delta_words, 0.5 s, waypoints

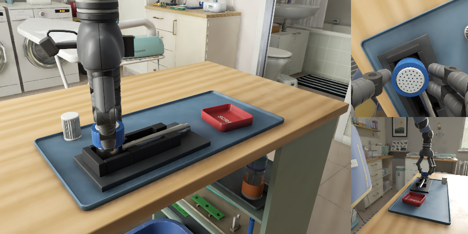R -110 236 460, 1 100 -1, -21 1 98, 55, tips 0 -39 176, 15 38 178, -15 38 178. Camera 321, 1 42 91, 100 -2 0

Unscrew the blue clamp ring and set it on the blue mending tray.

R left 2 tipaway 1 cw 59 open 1t500499500i500500500m500501500
